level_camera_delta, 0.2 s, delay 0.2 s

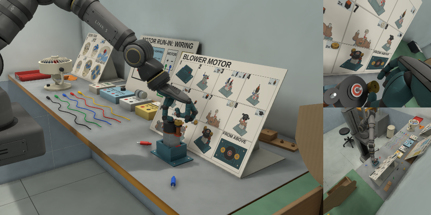R 45 296 789, 0 100 0, 97 0 -24, 18, tips 13 18 90, 14 61 91, 5 36 60. Base. Camera 411, 0 30 95, 100 1 0

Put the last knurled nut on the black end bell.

R500497500500500500501t500500500i500500500m500500503
